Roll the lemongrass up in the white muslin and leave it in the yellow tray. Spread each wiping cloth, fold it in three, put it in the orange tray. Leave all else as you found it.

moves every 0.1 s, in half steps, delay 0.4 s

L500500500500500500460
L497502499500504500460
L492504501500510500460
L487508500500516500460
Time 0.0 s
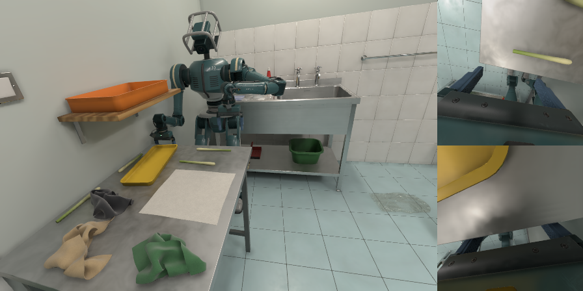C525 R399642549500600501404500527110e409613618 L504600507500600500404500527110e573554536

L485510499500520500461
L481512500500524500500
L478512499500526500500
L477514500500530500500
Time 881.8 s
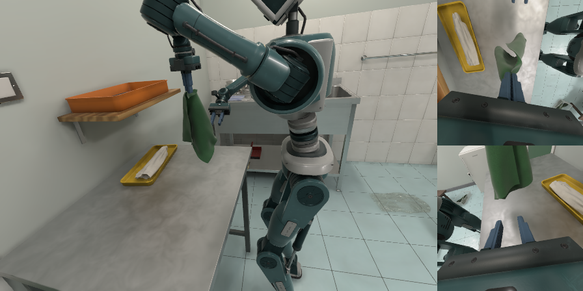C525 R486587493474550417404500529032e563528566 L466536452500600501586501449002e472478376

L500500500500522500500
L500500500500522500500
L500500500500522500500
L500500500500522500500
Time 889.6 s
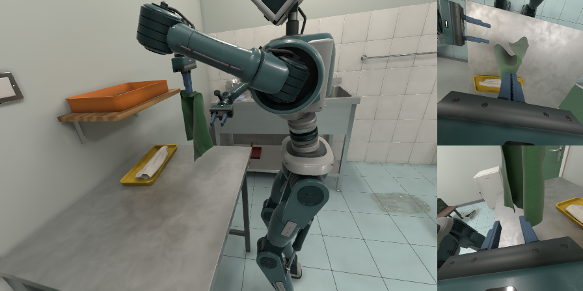C525 R489578469474531409404500527040e558537564 L466536452500600501471501404002e467487376

R492504469
R490504463
R487506462
R487508462
R488508460
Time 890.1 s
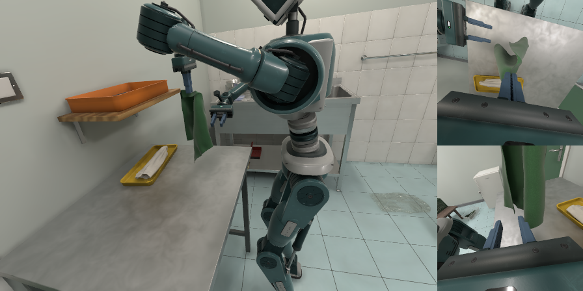C525 R488579466474531409404500527034e555539564 L466536452500600501471501404002e467487376

R488506460
R488508460
R488508464
R490508472
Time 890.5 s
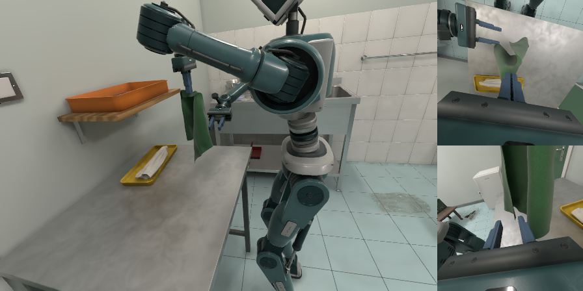C525 R486580457474531408404500527034e547541561 L466536452500600501471501404002e467487376

R495506479
R498502488
R499500496
hold
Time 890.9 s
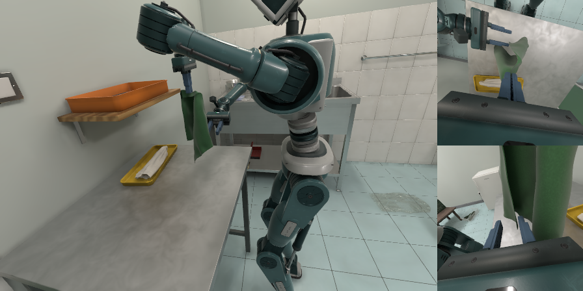C525 R483582449474531409404500527034e540543558 L466536452500600501471501404002e467487376

R500500500
hold
hold
hold
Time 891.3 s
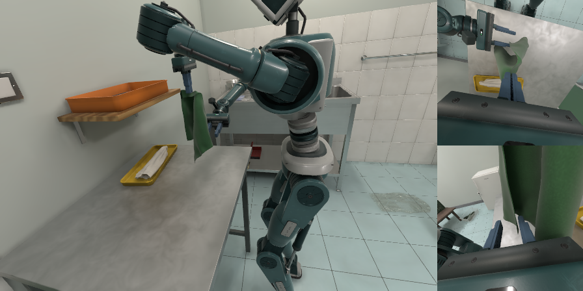C525 R483582447474531409404500527034e538543557 L466536452500600501471501404002e467487376

R499500498
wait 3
R500500500498498501492
hold
R500500500499500498492
R500500500500500500492
R500500500500500500492
